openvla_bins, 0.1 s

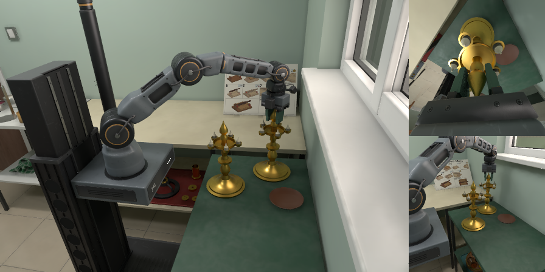R 279 -71 1157, 6 88 47, 71 29 -64, 33. Base. Camera 757, -6 -88 -47

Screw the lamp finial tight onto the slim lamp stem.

128 128 127 128 128 128 117 128 128 128
